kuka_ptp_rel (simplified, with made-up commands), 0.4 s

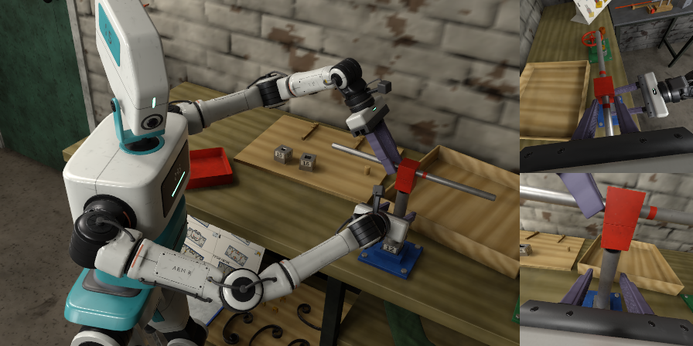R joints 70 2 -54 51 -91 43 -40, 687 155 153, 39 84 -38, 91 -42 0, 61. L joints 99 34 -67 77 -102 85 19, 654 170 285, 56 -23 -80, -39 -92 -1, 35. Torso joints 365. Base. Camera 503 -999 1025, -13 82 -56, 99 17 2

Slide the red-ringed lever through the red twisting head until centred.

R: PTP_REL {A1 -1.95, A2 6.75, A3 -0.63, A4 10.10, A5 -1.28, A6 0.72, A7 5.05}
L: PTP_REL {A1 3.06, A2 -0.34, A3 0.96, A4 -0.99, A5 1.35, A6 3.09, A7 -0.36}
L: GRIP(74.6)
